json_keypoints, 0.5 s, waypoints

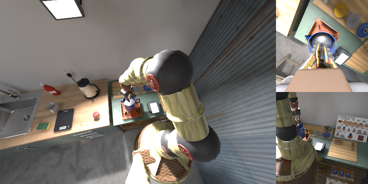R 421 228 1130, -1 -1 -100, 66 -75 0, 15. Base. Camera 43 188 1899, 50 -6 -87, -11 -99 0
{"arm": {"points": [421.6, 228.7, 1250.0, 409.2, 241.2, 1130.0, 432.4, 214.8, 1130.0]}, "base": [0.0, 0.0, 0.000]}

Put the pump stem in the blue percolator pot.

{"arm": {"points": [419.9, 227.0, 1177.3, 413.4, 234.5, 1057.3, 426.6, 219.5, 1057.3]}}
